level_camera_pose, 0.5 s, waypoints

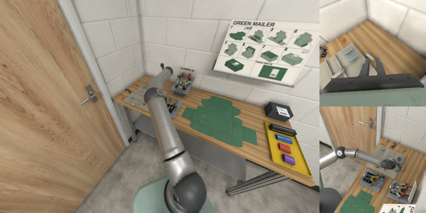R -5 522 898, -30 70 65, 91 0 42, 18. Base. Head -21 44. Camera 627, 0 69 72, 100 0 0
R499631475470570565591500542018 B500500500 E500500

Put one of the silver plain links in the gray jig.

R495653484470568567591500541018 E501500
